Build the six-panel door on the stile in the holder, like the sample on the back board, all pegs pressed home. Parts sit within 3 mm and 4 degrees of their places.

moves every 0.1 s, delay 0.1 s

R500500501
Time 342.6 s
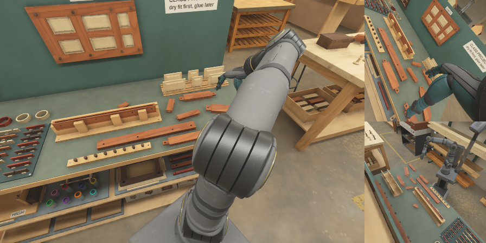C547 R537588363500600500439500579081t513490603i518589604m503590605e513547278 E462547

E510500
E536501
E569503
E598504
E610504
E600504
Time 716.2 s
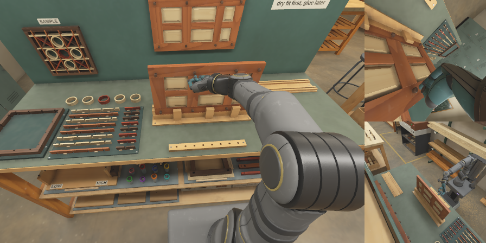C548 R513589390485507599415550484000t517537567i514540605m505537562e538546274 E495548

R499500515
R500500516
R500499516
R500500516
R501500516
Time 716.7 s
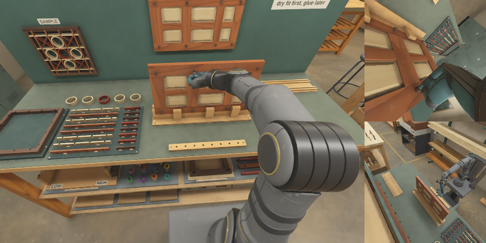C548 R512589395485507599415550484000t517537567i514540605m505537562e539547279 E495548

R501500517
R502499515
R502499513
R502500508
R502500501i500502501
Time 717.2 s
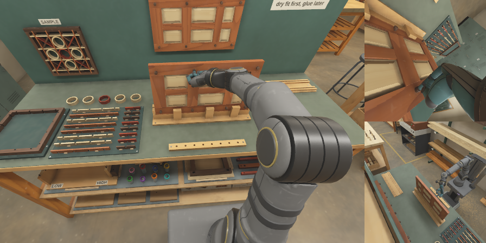C548 R510589400484507599415550483000t517537567i515539604m505537562e538547285 E495548

R503500493
R503500485i500503501
R502501477
R498500473500500501500i500501500
R480499479498498506500i499500500
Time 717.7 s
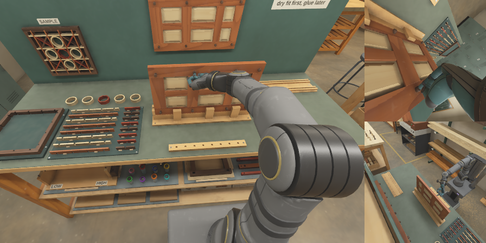C548 R512590390485507599415550484000t517537567i515540605m505537562e538546274 E495548

R461500486496496512500
R443500493495494517500i500501500
R435500495495494519500
R432500493495494519500
R433499490495494518500i500499500
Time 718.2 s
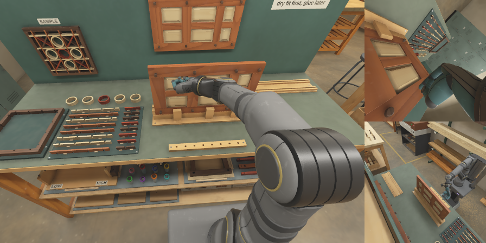C548 R492590386478508597408530476000t517537567i515540604m505537562e536546275 E495548

R443500493495495514500i500498500
R457499500496496510500i500499500
R474500507i500501500
R486500511
R495500513
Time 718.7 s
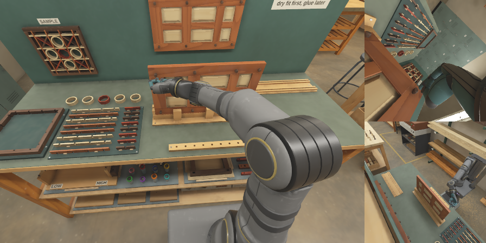C548 R475590386472510595406516470000t517537567i515538604m505537562e535547281 E495548

R498499514
R500499515i500501501
R500499516
R501500516
R502500517i499501500
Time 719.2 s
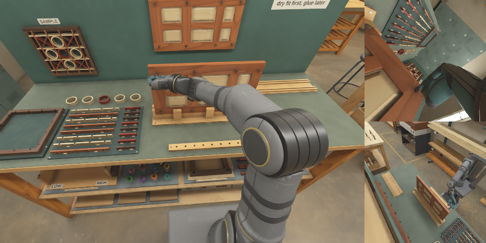C548 R474590392471510595406516470000t517537567i515539604m505537562e536549286 E495548

R502500517
R503499518i500499500
R502500515i500501500
R503500513i500501500
R502500507i499503501
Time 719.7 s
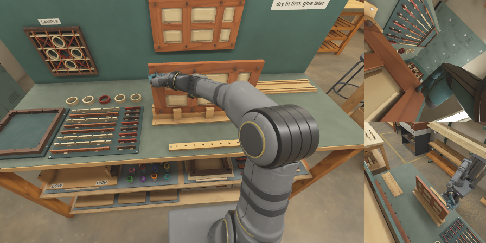C548 R474589395471510595406516469000t517537567i515538604m505537562e536550290 E495548

R502500500i499501500
R502500492i499502501
R501500485i499503501
R501500485
Ri500501500
